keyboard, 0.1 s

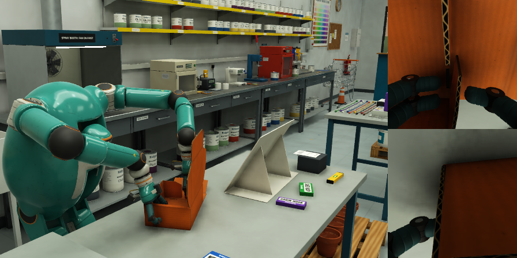R -105 620 1237, 38 92 -9, 24 -1 97, 6, tips 0 -11 124, 12 11 128, -12 12 126. L 2 607 1464, 11 99 -2, 25 -1 97, 25, tips 0 22 130, 12 -20 130, -12 -20 131. Base. Camera 1438, 0 23 97, 100 -1 0

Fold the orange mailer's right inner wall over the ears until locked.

R> x6
